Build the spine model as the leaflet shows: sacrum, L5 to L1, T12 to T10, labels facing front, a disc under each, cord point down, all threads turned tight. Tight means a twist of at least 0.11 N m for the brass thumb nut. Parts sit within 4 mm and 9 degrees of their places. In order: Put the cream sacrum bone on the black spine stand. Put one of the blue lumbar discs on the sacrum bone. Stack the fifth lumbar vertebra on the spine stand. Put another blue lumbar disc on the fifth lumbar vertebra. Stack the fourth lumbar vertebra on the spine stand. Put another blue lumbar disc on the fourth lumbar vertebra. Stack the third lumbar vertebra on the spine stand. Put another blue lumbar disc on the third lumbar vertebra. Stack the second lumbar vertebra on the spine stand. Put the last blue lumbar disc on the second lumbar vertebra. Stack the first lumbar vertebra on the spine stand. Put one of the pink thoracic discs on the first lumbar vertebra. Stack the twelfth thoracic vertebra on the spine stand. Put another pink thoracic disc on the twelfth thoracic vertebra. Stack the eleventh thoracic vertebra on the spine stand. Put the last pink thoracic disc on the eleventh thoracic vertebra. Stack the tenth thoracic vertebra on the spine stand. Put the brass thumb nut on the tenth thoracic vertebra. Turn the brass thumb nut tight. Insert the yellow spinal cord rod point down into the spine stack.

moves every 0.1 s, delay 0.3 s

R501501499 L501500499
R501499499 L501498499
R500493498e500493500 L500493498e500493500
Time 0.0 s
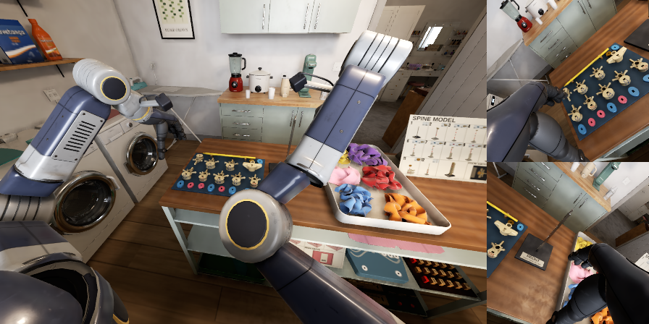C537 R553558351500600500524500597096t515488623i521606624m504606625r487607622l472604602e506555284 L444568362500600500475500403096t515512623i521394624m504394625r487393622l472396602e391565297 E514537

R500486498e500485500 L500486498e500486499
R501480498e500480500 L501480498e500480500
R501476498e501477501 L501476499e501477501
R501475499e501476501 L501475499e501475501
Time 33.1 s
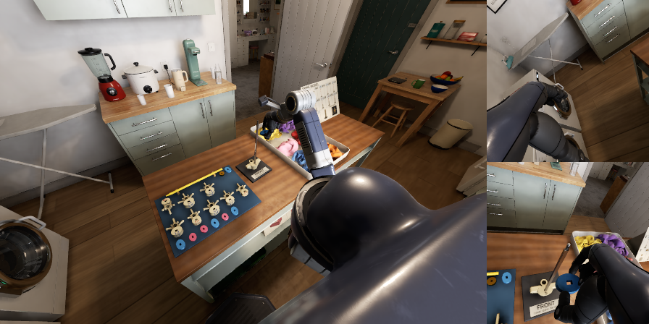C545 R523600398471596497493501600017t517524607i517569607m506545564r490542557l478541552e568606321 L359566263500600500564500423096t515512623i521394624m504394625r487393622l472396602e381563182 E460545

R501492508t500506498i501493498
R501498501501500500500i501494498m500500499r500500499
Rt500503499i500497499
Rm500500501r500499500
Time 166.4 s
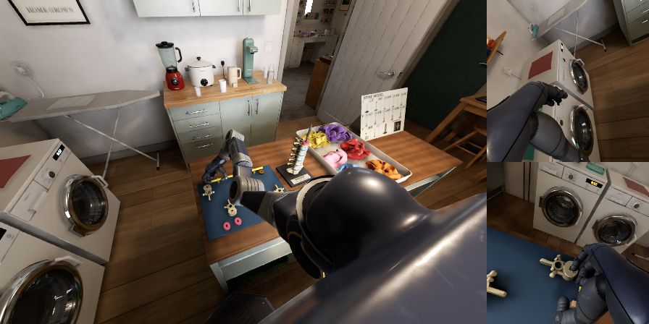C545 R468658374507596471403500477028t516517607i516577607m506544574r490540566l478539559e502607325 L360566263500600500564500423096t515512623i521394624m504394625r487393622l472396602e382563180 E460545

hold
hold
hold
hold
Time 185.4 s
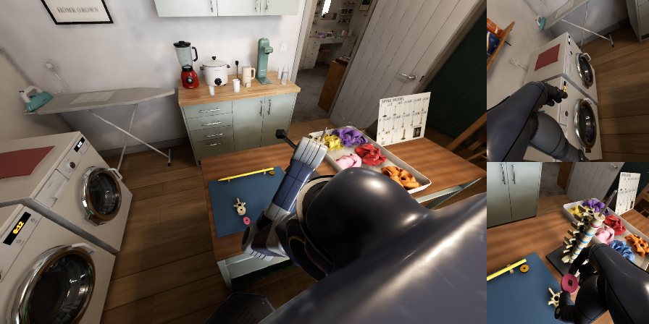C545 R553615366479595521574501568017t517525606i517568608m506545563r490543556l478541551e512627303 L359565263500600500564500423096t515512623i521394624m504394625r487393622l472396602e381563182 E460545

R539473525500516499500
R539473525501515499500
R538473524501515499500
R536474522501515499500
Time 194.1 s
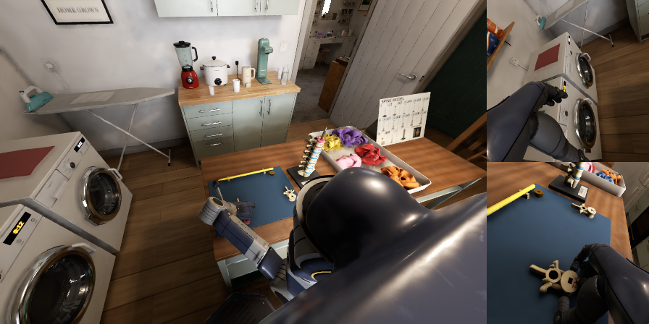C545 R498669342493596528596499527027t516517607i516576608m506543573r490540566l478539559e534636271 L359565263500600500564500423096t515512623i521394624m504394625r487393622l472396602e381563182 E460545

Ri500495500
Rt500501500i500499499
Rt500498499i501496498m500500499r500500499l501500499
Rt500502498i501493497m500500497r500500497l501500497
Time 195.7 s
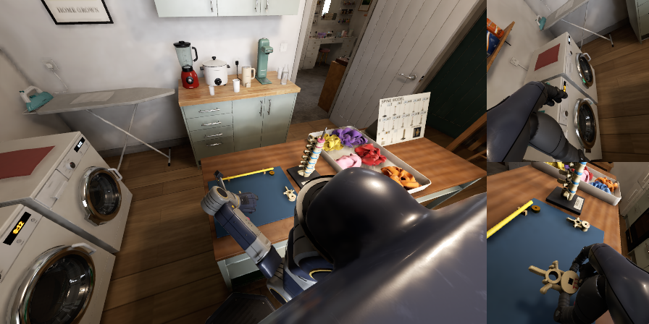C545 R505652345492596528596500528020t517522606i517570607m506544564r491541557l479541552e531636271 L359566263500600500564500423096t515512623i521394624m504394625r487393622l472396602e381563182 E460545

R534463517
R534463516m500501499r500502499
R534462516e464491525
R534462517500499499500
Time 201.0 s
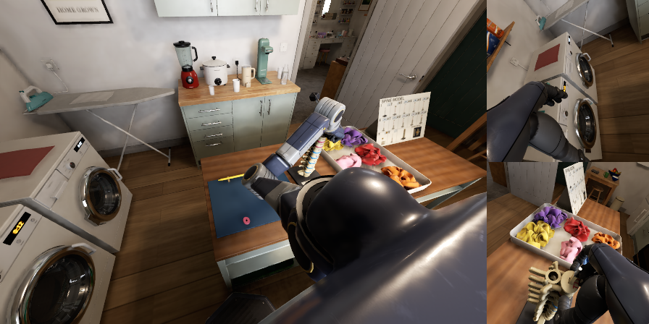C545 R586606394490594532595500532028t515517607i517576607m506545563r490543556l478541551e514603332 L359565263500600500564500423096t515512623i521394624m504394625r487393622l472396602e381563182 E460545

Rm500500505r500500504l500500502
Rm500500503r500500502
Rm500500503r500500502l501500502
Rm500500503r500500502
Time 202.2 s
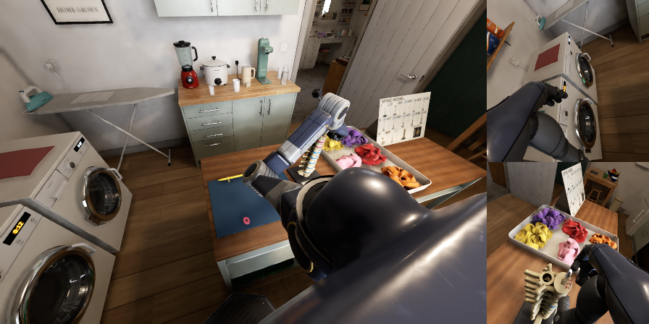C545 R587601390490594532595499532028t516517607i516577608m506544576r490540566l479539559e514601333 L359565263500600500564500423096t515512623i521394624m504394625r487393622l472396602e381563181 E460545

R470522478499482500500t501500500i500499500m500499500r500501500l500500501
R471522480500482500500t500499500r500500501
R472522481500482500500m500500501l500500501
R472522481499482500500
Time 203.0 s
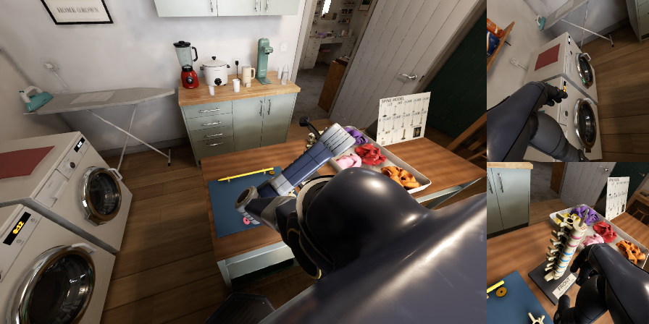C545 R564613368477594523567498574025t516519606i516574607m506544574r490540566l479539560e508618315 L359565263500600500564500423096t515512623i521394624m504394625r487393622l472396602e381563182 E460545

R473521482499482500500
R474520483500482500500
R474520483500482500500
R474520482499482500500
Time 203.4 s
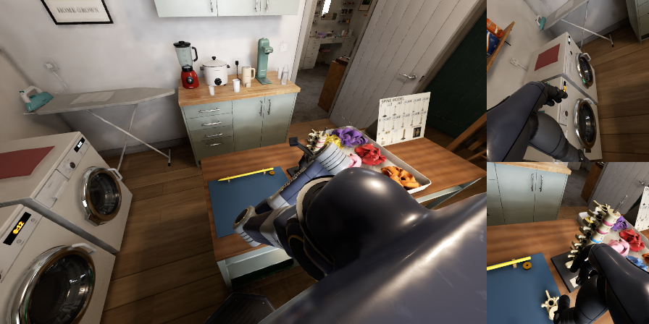C545 R554621361473595516548498588025t516519606i516574607m506544574r490540566l479539560e507624305 L359566263500600500564500423096t515512623i521394624m504394625r487393622l472396602e381563182 E460545

R474520482499482500500e512513459
R474520483500482500500e508508462
R474520483500482500500e494501471
R473520483500482500500e479494481
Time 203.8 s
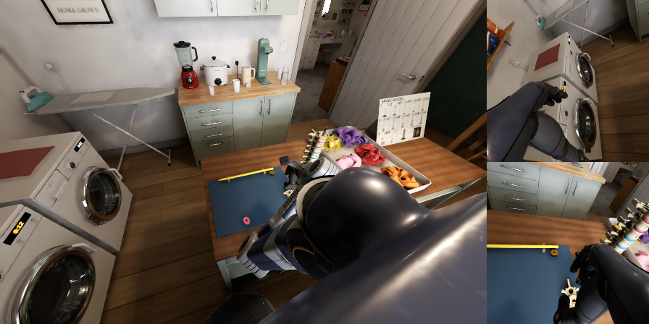C545 R542630354470595508522499598025t516519606i516574607m506544574r490540566l479539560e510631287 L359566263500600500564500423096t515512623i521394624m504394625r487393622l472396602e381563182 E460545

R472521482499482500500e471489486
R472521481499482500500e472488486
R472522481499481499500e472486487
R471522481499481499500
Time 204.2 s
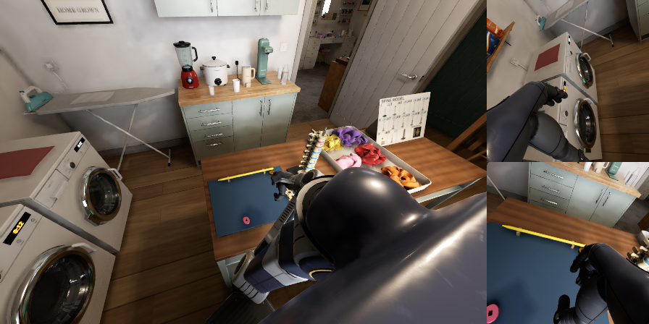C545 R530638346470595500495498600025t516519606i516574607m506544574r490540566l479539560e507632274 L359565263500600500564500423096t515512623i521394624m504394625r487393622l472396602e381563182 E460545

R470522481499482500500
R470523480500482500500
R470525480500483499500
R474526483499485499500
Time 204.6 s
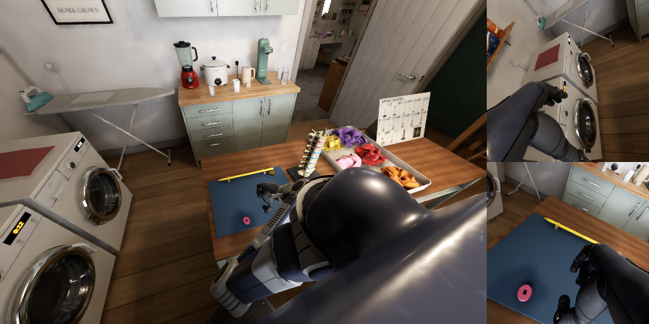C545 R517647338472596491467499595025t516519606i516574607m506544574r490540566l479539560e495626268 L359565263500600500564500423096t515512623i521394624m504394625r487393622l472396602e381563182 E460545

R484525489499491500500
R494521495500496500500
R499511499
hold
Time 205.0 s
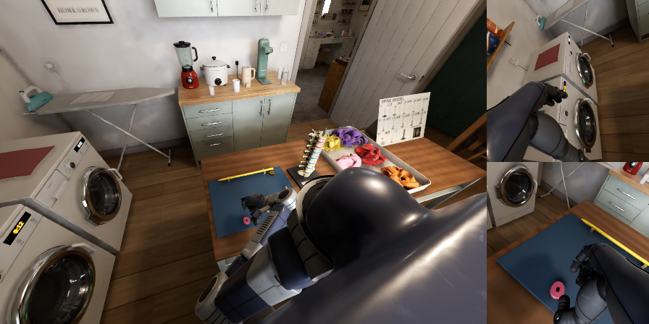C545 R504659330476596484446500584025t516519606i516574607m506544574r490540566l479539560e489620258 L359566263500600500564500423096t515512623i521394624m504394625r487393622l472396602e381563182 E460545

hold
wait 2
R500508501500499500500
R500515502
R500518501500499501500
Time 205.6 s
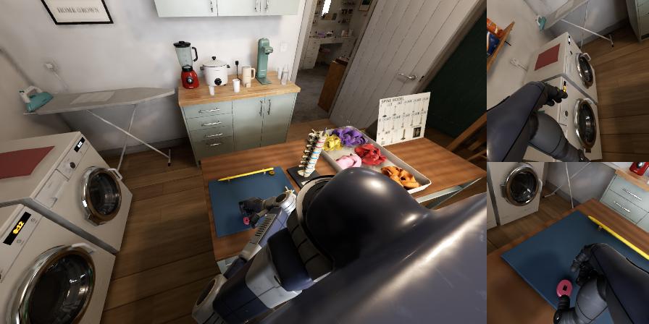C545 R504662329476596484445500583025t516519606i516574607m506544574r490540566l479539560e488619258 L359565263500600500564500423096t515512623i521394624m504394625r487393622l472396602e381563182 E460545

R500517500
R500513500
R501509500
R501505500
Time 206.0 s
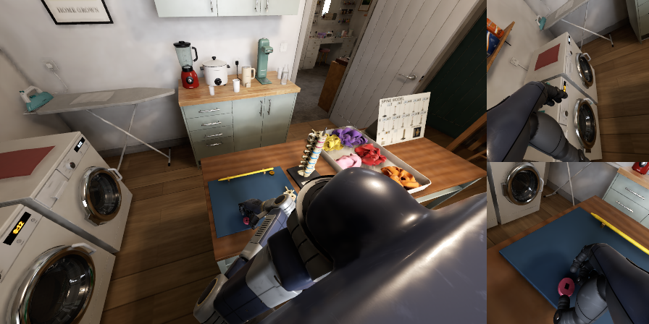C545 R503667330476596483443500582025t516519606i516574607m506544574r490540566l479539560e489620258 L359565263500600500564500423096t515512623i521394624m504394625r487393622l472396602e381563182 E460545

hold
R501502499
Rt500504500i500496500
Rt501511500i501489500
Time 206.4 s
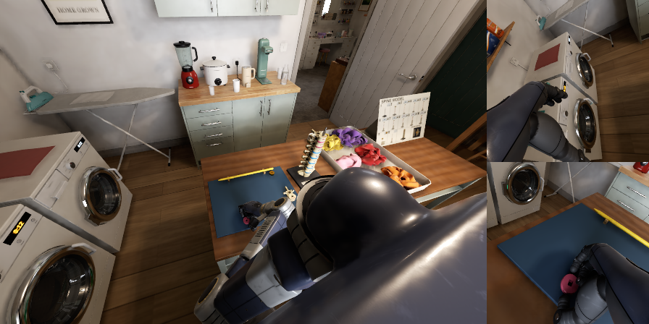C545 R503670330476596484443500582025t516519606i516574607m506544574r490540566l479539560e489620258 L359566263500600500564500423096t515512623i521394624m504394625r487393622l472396602e381563182 E460545

Rt500502500i500498500r500500499l500500499
Rt500504499i500497498m500500497r500500497l500500497
R500502500t500505498i501495497l501500497
Rm500500497r500500497
R500500500t500507499i501493499m501500497r500500497l501501497
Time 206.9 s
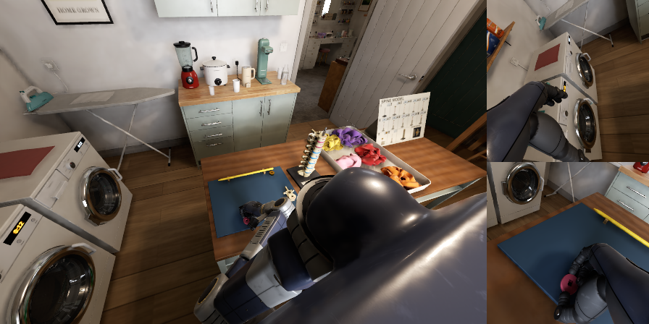C545 R503670330476596484443500582018t517524606i517570607m506544574r490540565l479539559e489620258 L359566263500600500564500423096t515512623i521394624m504394625r487393622l472396602e381563182 E460545

R500496500i501493498m501500497r500500497
R501489500t500505499i500495499m500500497r500500497
R504480501500501500500t500503499i500497499m500500497r500500497l500500498
R508474504500503500500m500500497l500500498
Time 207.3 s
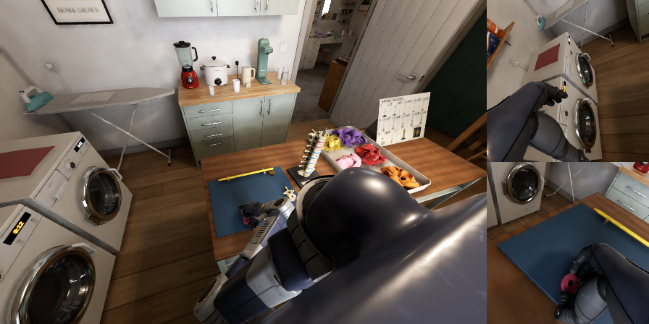C545 R503670330476596483443500582017t517524606i517569607m507544569r490540561l479540555e489620258 L359565263500600500564500423096t515512623i521394624m504394625r487393622l472396602e381563182 E460545

R517471511500509500500m500500497r500501498l500501498
R526470517500514500500l500501499
R531472519500517500500e515513519
R532475519500518500500r499502500
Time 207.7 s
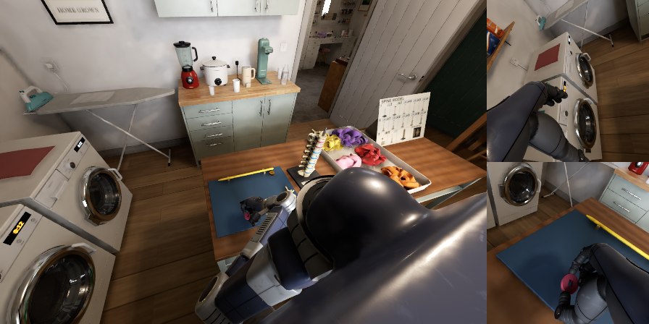C545 R507659333475596485449500586017t517525606i517569608m507544566r491540559l479540553e490621261 L359565263500600500564500423096t515512623i521394624m504394625r487393622l472396602e381563182 E460545

R531476519500518501500i501496499m500501500r499502499
R530477519500518501500
R529477519501518500500
R529478519501518500500t500504499m500500499
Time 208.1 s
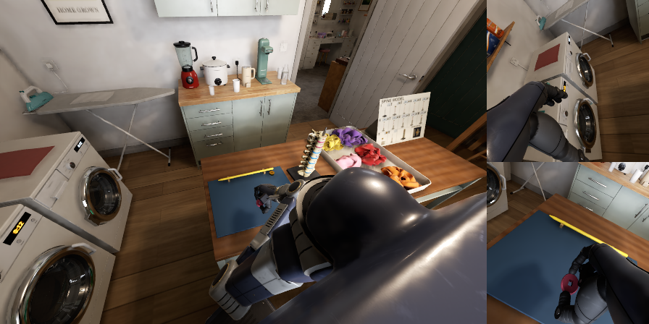C545 R520647341472596492473500596017t517525606i517569608m506544565r490542558l479541552e497627269 L359565263500600500564500423096t515512623i521394624m504394625r487393622l472396602e381563182 E460545

R528478518500518500500t501505499i501495498r500500499l500500499
R528479517500518500500i501494498e519505525
R527479517500518500500t501506498i501493497m500500499l500501499e500496536
R527479518501518500500t501507498r500501499e490489543
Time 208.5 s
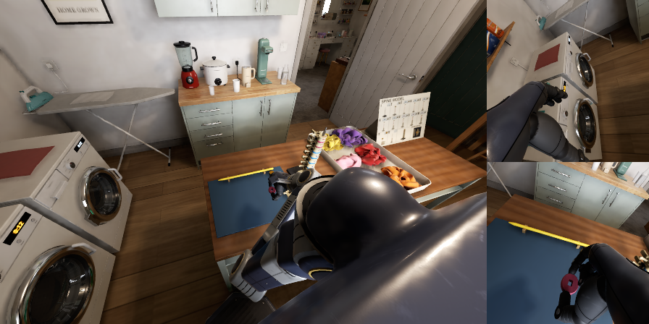C545 R531638349471596499496500600017t517525606i517569608m506545564r490543557l479541552e506631275 L359565263500600500564500423096t515512623i521394624m504394625r487393622l472396602e381563182 E460545

R527478518501518500500e490485544
R527478517500517500500t501509497i501492497e492483542
R528479517500518500500t500507498i500493498e495482539
R528479518501518500500t500508497i501492497
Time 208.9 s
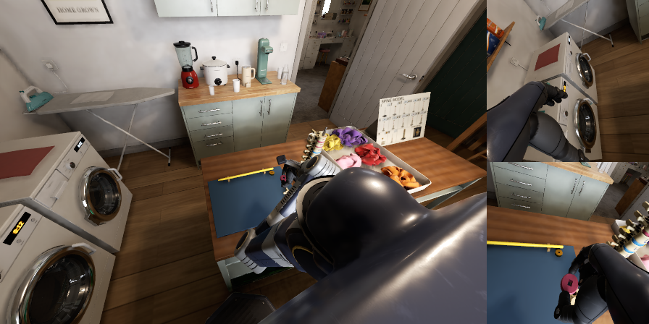C545 R544627358472596508527500596017t517525606i518569608m506545563r490543556l478542551e508628294 L359565263500600500564500423096t515512623i521394624m504394625r487393622l472396602e381563182 E460545

R527478518501518499500
R527478517500518499500t500507498i501493497
R527478517500518500500t500506498
R528478518500518500500i501494498
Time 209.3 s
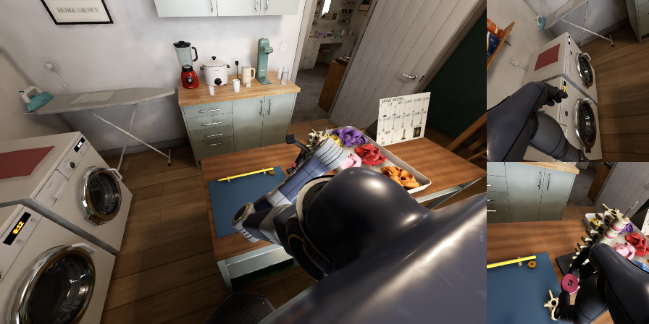C545 R556617366475596515551500586017t517525606i517569608m506545563r490543556l478542551e507620311 L359565263500600500564500423096t515512623i521394624m504394625r487393622l472396602e381563182 E460545

R528478518500517499500t500505498i501495498
R528478518500517499500t500504499
R529477519501518500500i501496499l500499501
R529476519501518500500m500500501r500499501
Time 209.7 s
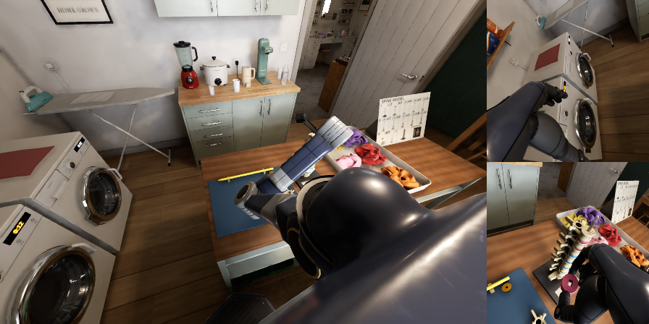C545 R566608373479596520570501571017t517525606i517569608m506545563r490543556l478542551e508613321 L359565263500600500564500423096t515512623i521394624m504394625r487393622l472396602e381563182 E460545

R530476519500518499500
R529477519500517499500t500505498i500495498l501500500
R522482515501513500500t500504499
R515488510501508500500i500496499
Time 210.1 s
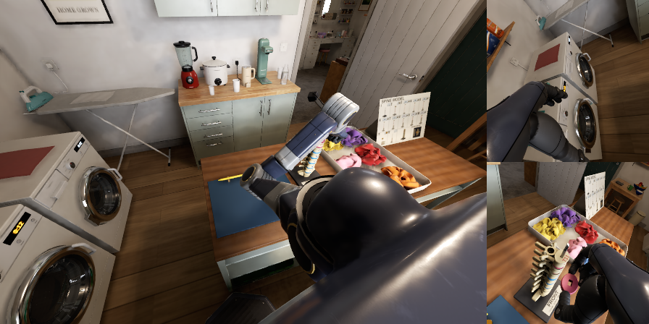C545 R581596383486596525588500547017t517525606i518569608m506545564r490542557l478541552e514600334 L359565263500600500564500423096t515512623i521394624m504394625r487393622l472396602e381563182 E460545

R508494504500504500500
Rl500500501
Ri501496498m500500501
Rr500500501
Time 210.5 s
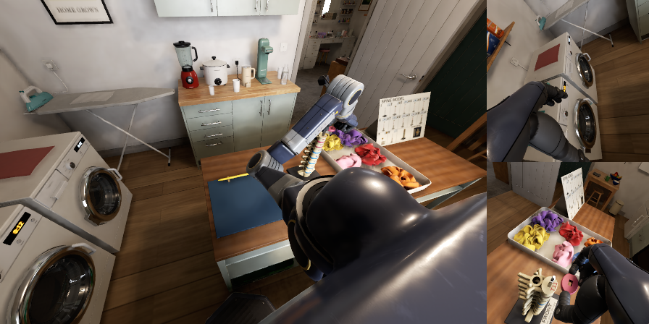C545 R588590388490596527594500534017t517525606i517569608m506545564r490542557l479541552e518594339 L359565263500600500564500423096t515512623i521394624m504394625r487393622l472396602e381563182 E460545

hold
hold
R498501508
R496502515500499500500
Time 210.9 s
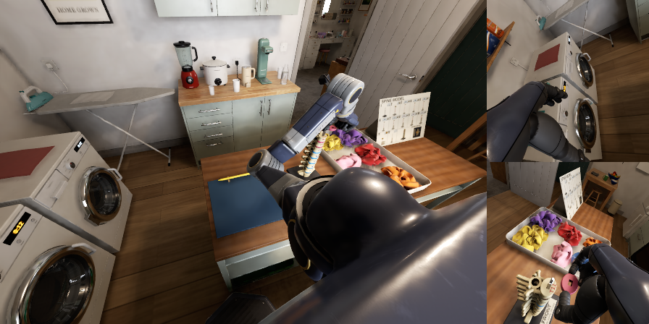C545 R588590388490596527594500534017t517525606i517569608m506545565r490542558l478541553e518594339 L359565263500600500564500423096t515512623i521394624m504394625r487393622l472396602e381563182 E460545

R496505515
R498507511
R499508505
R500507500
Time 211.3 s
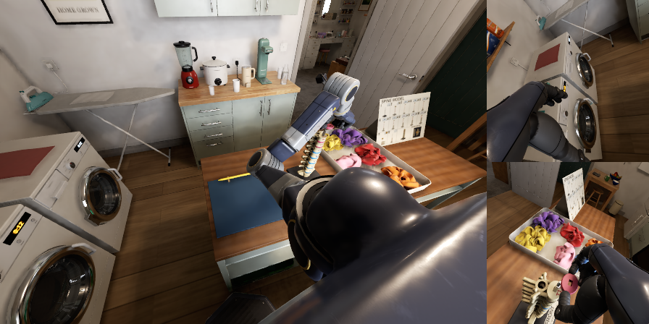C545 R587591392490596527594500535017t517525606i517569608m506545565r490542558l478541553e518593339 L359565263500600500564500423096t515512623i521394624m504394625r487393622l472396602e381563182 E460545

R501504499
hold
hold
hold
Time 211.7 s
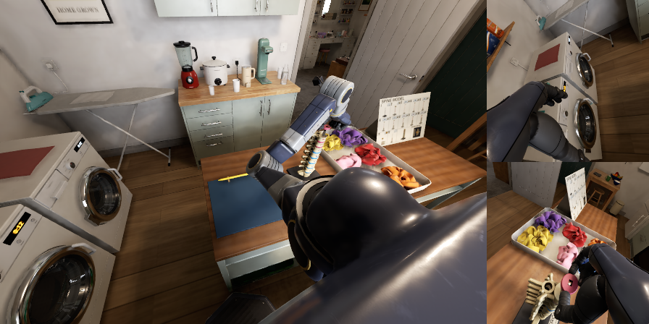C545 R586593394490596527594500535017t517525606i517569608m506545565r490542558l478541553e518595338 L359565263500600500564500423096t515512623i521394624m504394625r487393622l472396602e381563182 E460545

R501505499
R501509499
R500511499e496504497
R500512499
R500514499
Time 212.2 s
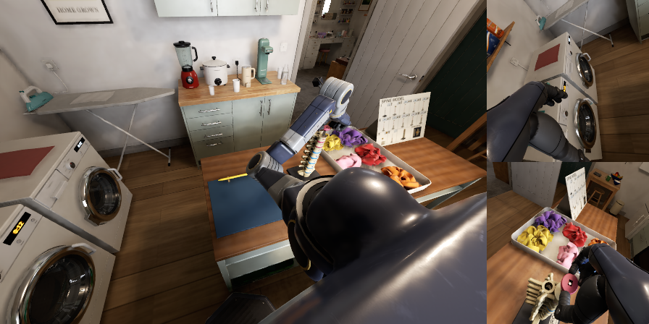C545 R586595394490596527594500535017t517525606i517569608m506545565r490542558l478541553e518596338 L359565263500600500564500423096t515512623i521394624m504394625r487393622l472396602e381563182 E460545

R501515499
R501512499
R501509499t500503499i500497499
Rt500501500i500499500
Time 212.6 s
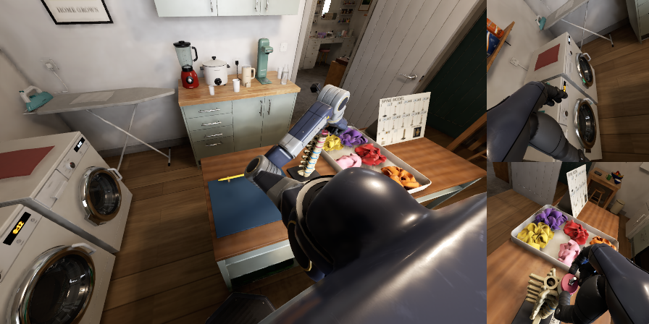C545 R586601394490596527594500535017t517525606i517569608m506545565r490542558l478541553e516599336 L359565263500600500564500423096t515512623i521394624m504394625r487393622l472396602e381563182 E460545

Rt500499500i500501500
R501501499t500498500i500502500
Rt500496500i500503500
Rt499495500i499504500
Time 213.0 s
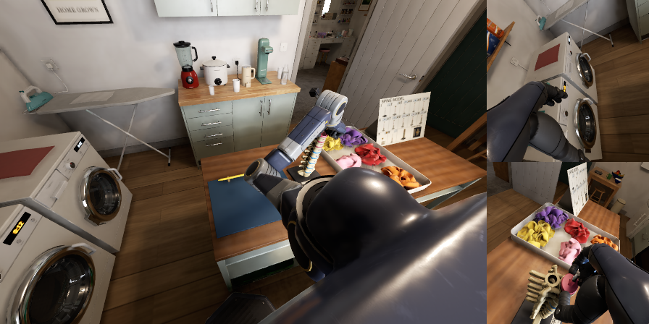C545 R586603394490596527594500535018t517524607i517570608m506545565r490542558l478541553e516600335 L359565263500600500564500423096t515512623i521394624m504394625r487393622l472396602e381563182 E460545

Rt499495500i499505500m500499504r500498503l501498502
Rm500500506r500498504l500498503
Rt500499500m500499507r500498504l500499502
Rm500500505r500499503l500500502
Rr500500502
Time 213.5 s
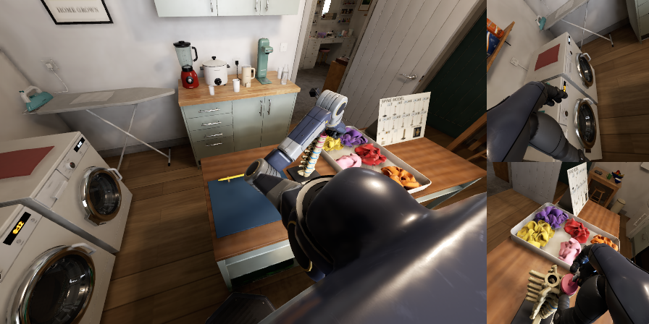C545 R586603394490596527594500535027t516518607i516575608m506544568r490541560l479540554e516600335 L359565263500600500564500423096t515512623i521394624m504394625r487393622l472396602e381563182 E460545

Rm500500502r500500502l500500502
Rr500500502
Rr500500502l500500502
hold
R501499498
R502492496l501500501
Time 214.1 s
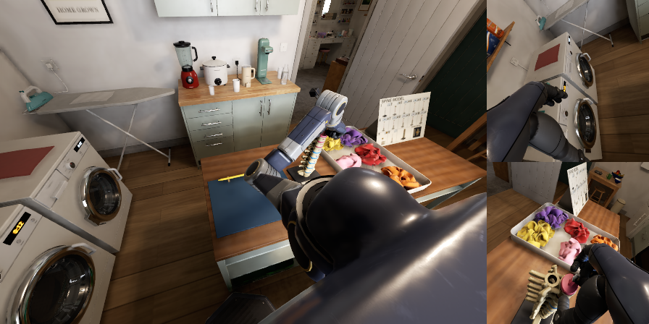C545 R586603394490596527594500535027t516518607i516576608m506544574r490540565l478540557e516600335 L359565263500600500564500423096t515512623i521394624m504394625r487393622l472396602e381563182 E460545

R503484491
R505483477
R505491465
R495514466500501500500
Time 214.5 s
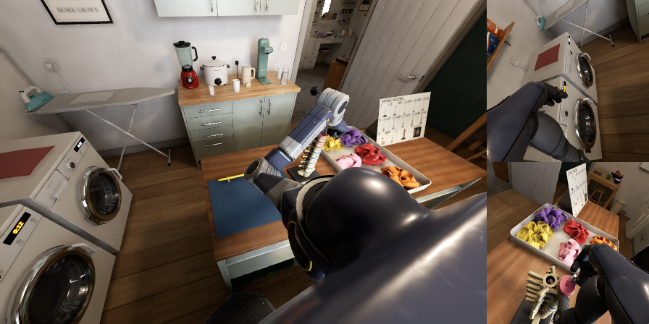C545 R586600393490596527594500535027t516518607i516576608m506544574r490540566l478540559e516600335 L359565263500600500564500423096t515512623i521394624m504394625r487393622l472396602e381563182 E460545

R483535475
R477545480500502500500
R477547481
R477547480500502501500
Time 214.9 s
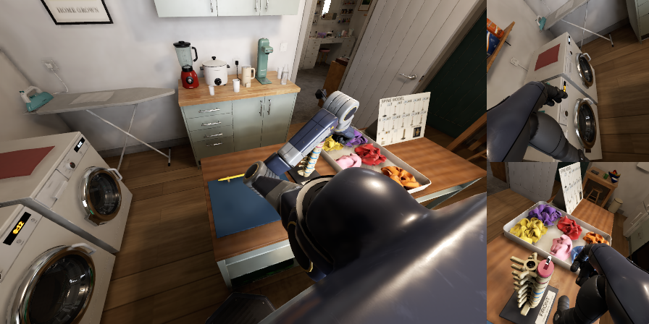C545 R584604380490596527594500534027t516518607i516576608m506544574r490540566l479540559e513606330 L359565263500600500564500423096t515512623i521394624m504394625r487393622l472396602e381563182 E460545

R478546480499502501500e489532447
R478546480499502500500e496530442
R478546480500502500500e507529436
R478546480
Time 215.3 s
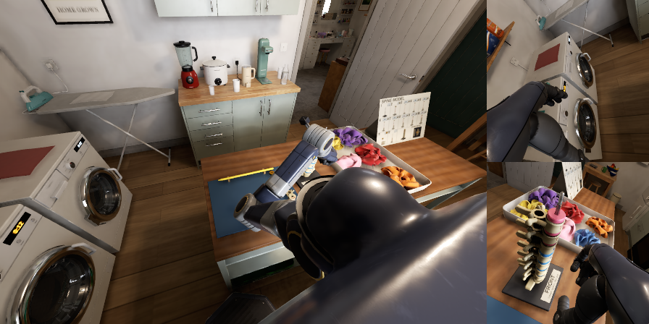C545 R575621373491596528595500531027t516518607i516576608m506544574r490540566l479540559e508619314 L359565263500600500564500423096t515512623i521394624m504394625r487393622l472396602e381563182 E460545

R479544481500501501500
R483539484499501501500
R486533488500501500500
R488531491500501500500e577498470
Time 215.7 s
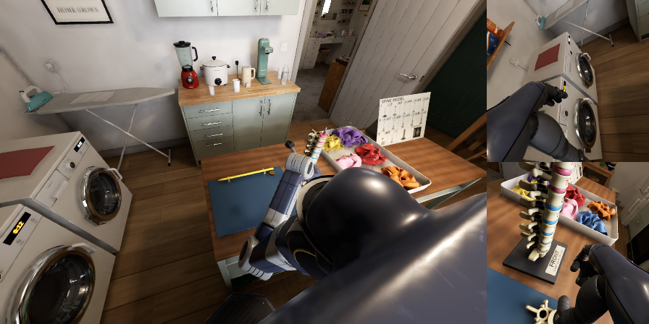C545 R564644364492595529596500529027t516518607i516576608m506544574r490540566l479540559e517634278 L359565263500600500564500423096t515512623i521394624m504394625r487393622l472396602e381563182 E460545

R494529492e547494484
R497525494499501501500e524495490
R498515497e511497496
Re502499499
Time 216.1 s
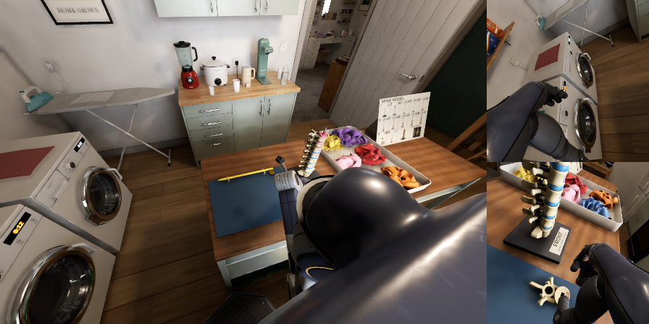C545 R559655360493595529596499527027t516518607i516576608m506544574r490540566l479540559e542635265 L359565263500600500564500423096t515512623i521394624m504394625r487393622l472396602e381563182 E460545

hold
hold
R500507500
R501513500
R502516500
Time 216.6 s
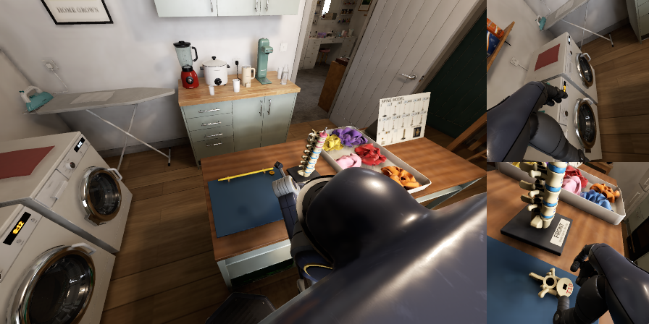C545 R558660359493596528596499527027t516518607i516576608m506544574r490540566l479540559e549634262 L359565263500600500564500423096t515512623i521394624m504394625r487393622l472396602e381563182 E460545

R501517499
R500514499
R501509500
R501505500
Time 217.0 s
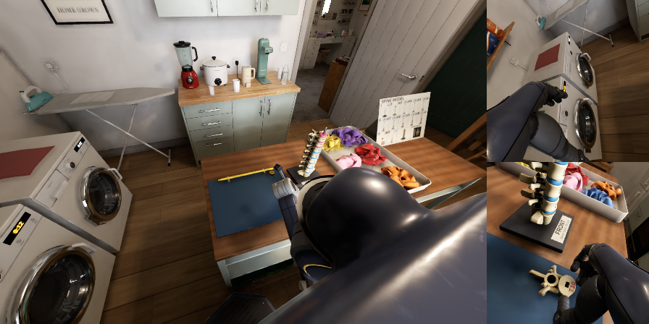C545 R558665359493596528596500527027t516518607i516576608m506544574r490540566l479540559e551633261 L359565263500600500564500423096t515512623i521394624m504394625r487393622l472396602e381563182 E460545

hold
hold
Rt500504500i500496500
Rt501509500i501492500
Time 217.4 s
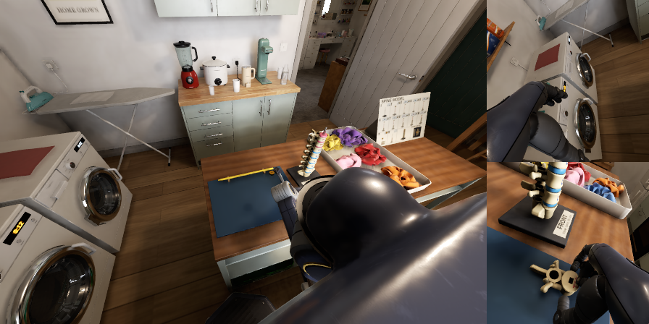C545 R559668359493596528596499527027t516518607i516576608m506543574r490540566l479540559e551633261 L359565263500600500564500423096t515512623i521394624m504394625r487393622l472396602e381563182 E460545

Rt500503499i500497499m499500500
Rt500504499i501496498m500500497r500501498l500500498
Rt500505498i501495497r500500497
Rm501500497l501500497
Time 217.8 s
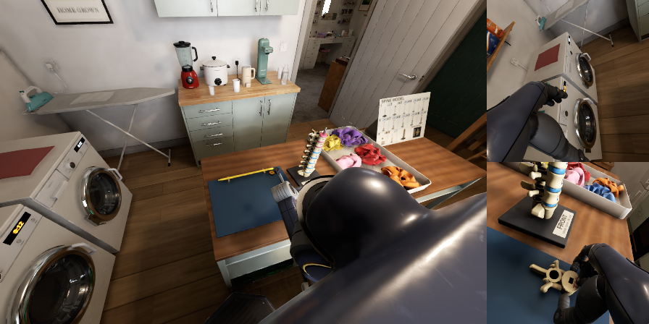C545 R559668359493596528596499527019t517523607i517571608m506543574r490540566l479540559e551633261 L359565263500600500564500423096t515512623i521394624m504394625r487393622l472396602e381563182 E460545

Rt501507498i501493498m500500497r500500497
Ri501493499m500500497r500500497l501501498
R501500499m500500497l500500498
R500496499t501507498m500500497r500500497l500500498
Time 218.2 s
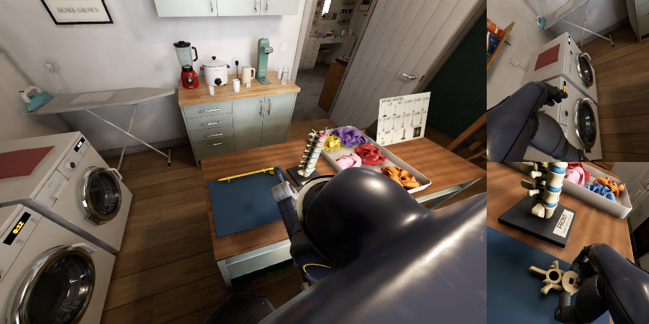C545 R558669359492596528596500527018t517524606i517571606m507544570r490540563l479540556e551633261 L359565263500600500564500423096t515512623i521394624m504394625r487393622l472396602e381563182 E460545

R500490500m500500497l500500498
R501480501e493502505
R502471502m500501497r500501498l500501498
R504466504500499500500
